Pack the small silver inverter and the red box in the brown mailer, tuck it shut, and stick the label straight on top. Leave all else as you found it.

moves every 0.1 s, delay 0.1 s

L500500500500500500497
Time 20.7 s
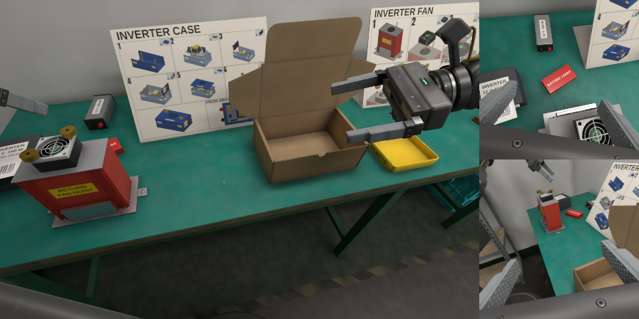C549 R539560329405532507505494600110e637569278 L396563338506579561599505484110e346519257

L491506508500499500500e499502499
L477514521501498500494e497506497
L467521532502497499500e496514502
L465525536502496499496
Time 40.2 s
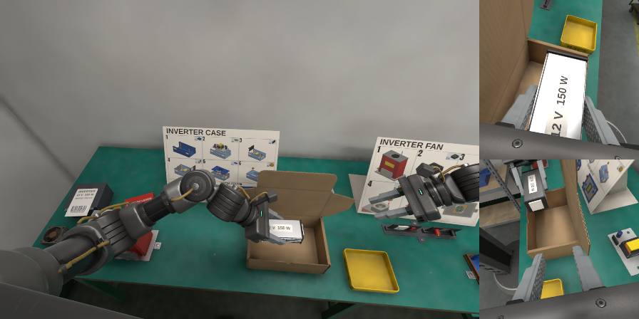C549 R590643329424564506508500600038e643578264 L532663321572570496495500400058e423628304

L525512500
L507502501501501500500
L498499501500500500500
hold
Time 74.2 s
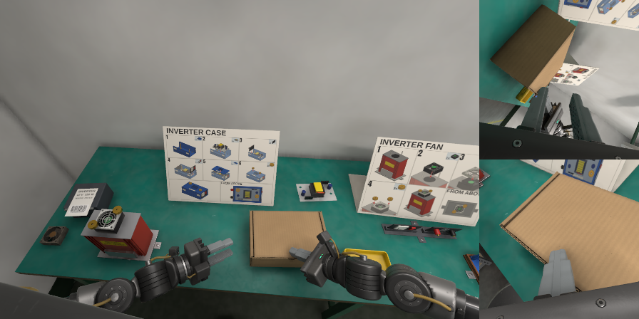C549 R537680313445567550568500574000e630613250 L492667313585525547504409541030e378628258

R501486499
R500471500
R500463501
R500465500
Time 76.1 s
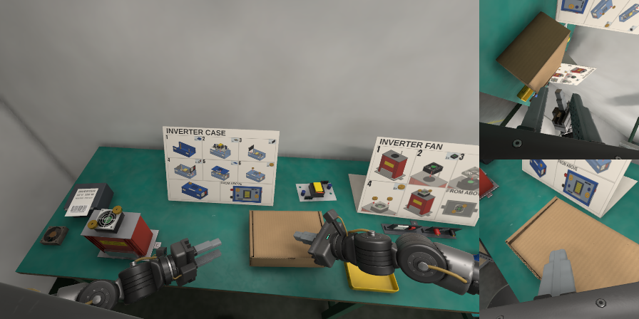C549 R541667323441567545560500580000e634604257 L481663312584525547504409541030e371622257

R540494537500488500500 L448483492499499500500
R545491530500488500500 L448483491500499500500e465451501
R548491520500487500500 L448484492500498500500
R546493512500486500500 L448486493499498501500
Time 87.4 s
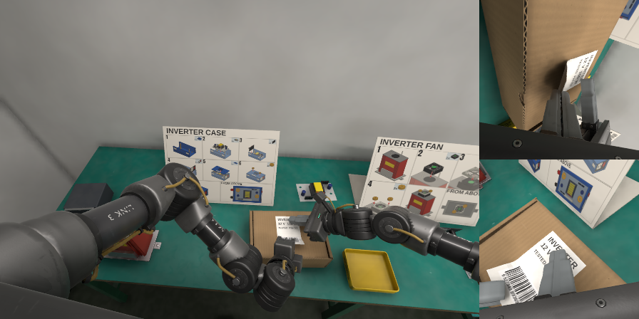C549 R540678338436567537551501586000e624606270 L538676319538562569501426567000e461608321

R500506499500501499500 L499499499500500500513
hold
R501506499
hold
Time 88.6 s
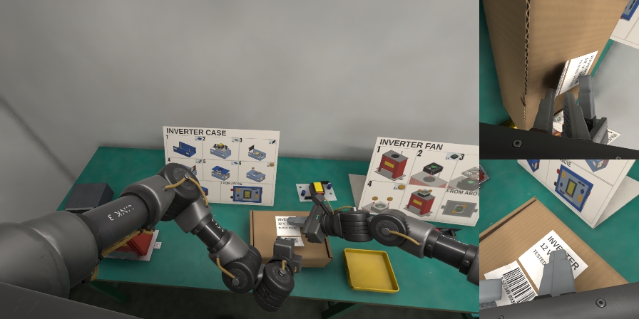C549 R539679338436566539552500586000e624607271 L538676319538562569501426567013e460608321

L500500501
hold
hold
L500498491
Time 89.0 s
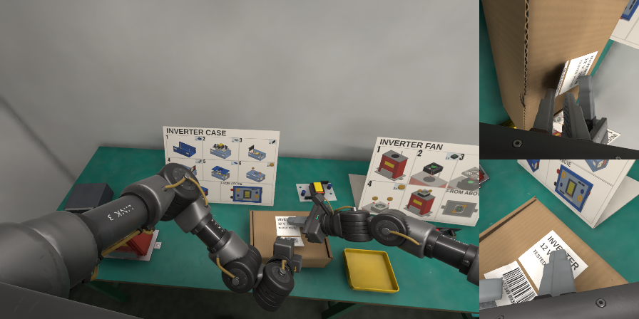C549 R539679338436566539552500586000e624607270 L538676319538562569501426567013e460608321

L498494482500500500509
L492482480
R501504498 L484469486500500500519
R501499496 L477460494e493473520
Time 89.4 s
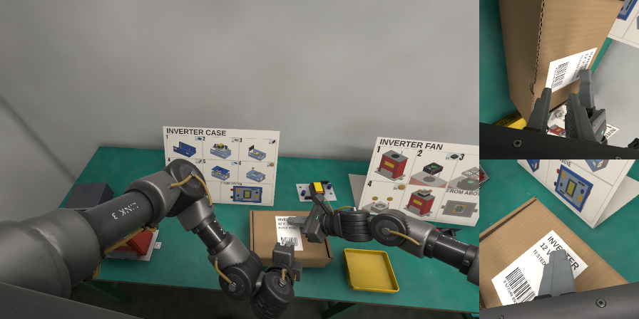C549 R539679338436566539552500586000e623607271 L535671313539562569501425567029e464605322

R501493493 L473457501500500501517e478478521
R500493484 L471454507e466483520
R499497474 L470452510500500500520e461484518
R499507476 L469452512
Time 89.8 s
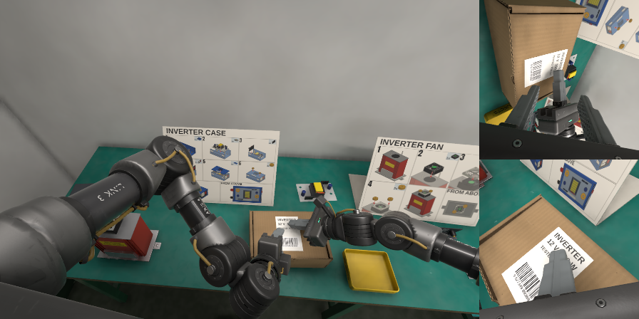C549 R539677333437567538552500586000e626605268 L524653312539562568502426567059e457596329

R500512487 L472456512
R500510496 L482472509
R500504499 L493489505
R501499497
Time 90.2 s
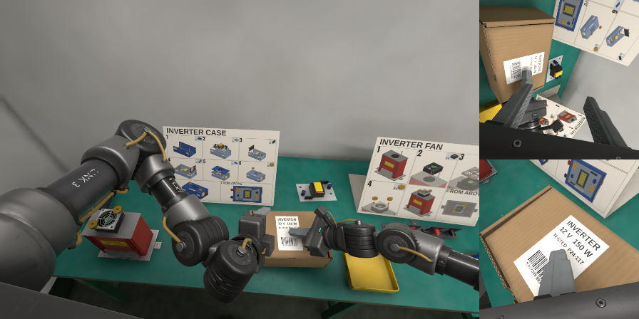C549 R539679329436567539552500586000e627607265 L515638317539562568502426567070e443589336

R502493493
R501493483
R499497473
R498507476
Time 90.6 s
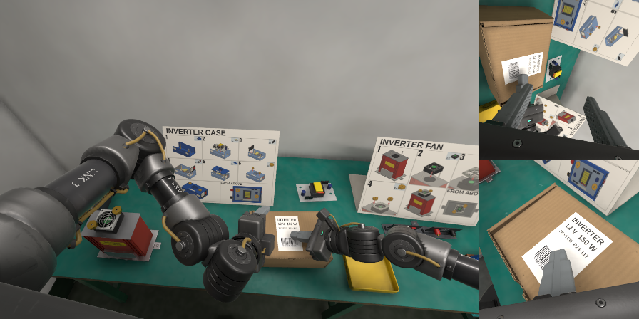C549 R539677323437567538552500586000e629606262 L515638316539562568501426567070e442589335

R499512487
R500510497
hold
hold
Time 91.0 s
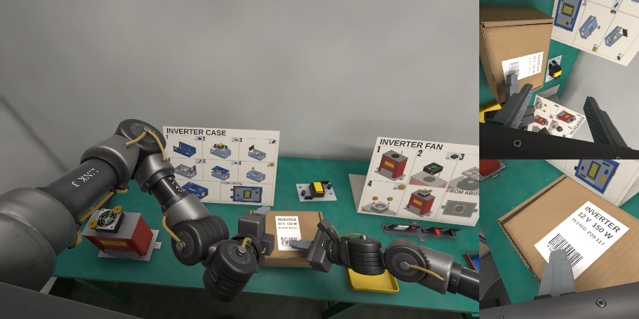C549 R539680319436567539552500586000e630608258 L515638317539562568501426567070e443589336

hold
R506492499
R512478499499500499513 L500500501
R521466502
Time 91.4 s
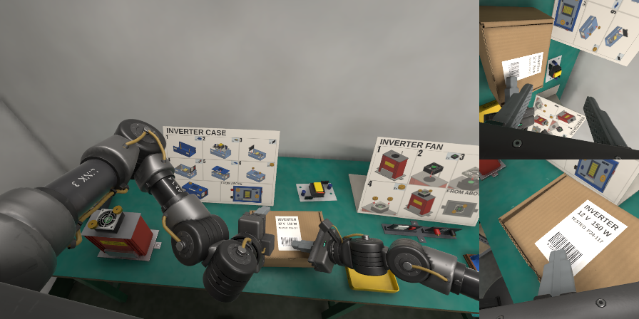C549 R540677319436567538552500586000e631607258 L515638317539562568501426567070e443589335

R529466501500500500532
R537466502
R541468502500499500526
R542470502
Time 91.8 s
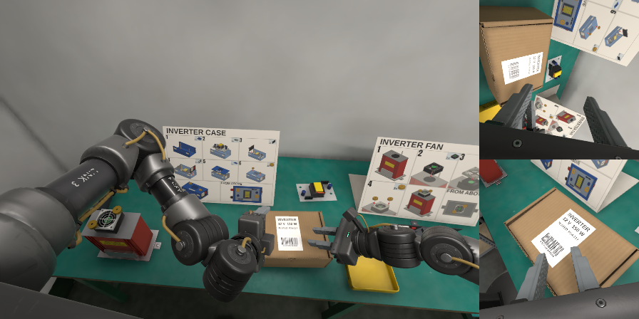C549 R553664319437567539552500585039e640597254 L515638317539562568501426567070e443589335

R542471502500500500524
R543471502
R540472502
R526481502
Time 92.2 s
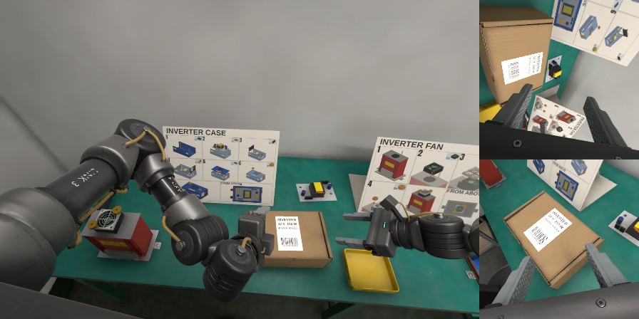C549 R571652320437567539552499586070e648584246 L515638317539562568501426567070e442589335

hold
hold
hold
R500500500
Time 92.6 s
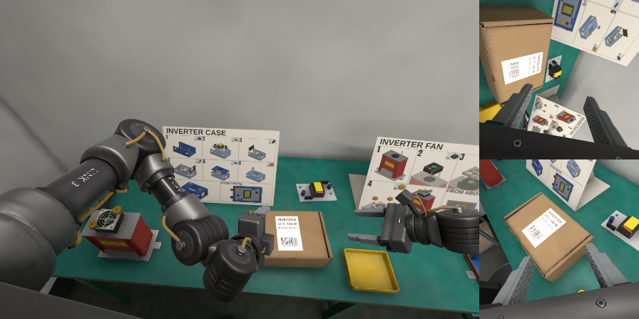C549 R575648320437567538552500586070e651580244 L515638317539562568501426567070e442589335

hold
hold
hold
hold
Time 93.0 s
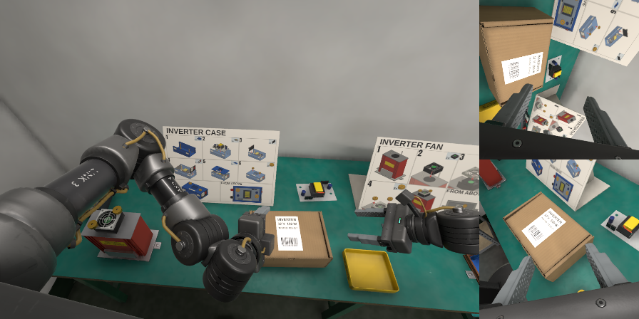C549 R575648320437567538552500586070e651580244 L515638317539562568501426567070e442589335

hold
hold
hold
hold
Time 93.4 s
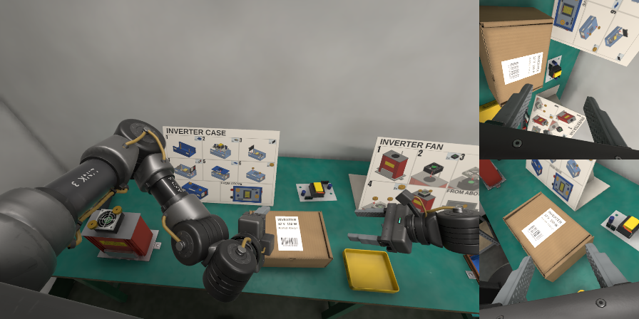C549 R575648320437567538552500586070e651580244 L515638317539562568501426567070e443589335

hold
hold
hold
hold
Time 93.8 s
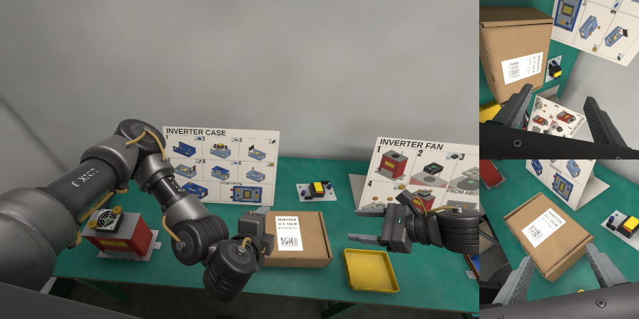C549 R575648320437567538552500586070e651580244 L515638317539562568501426567070e442589335

done
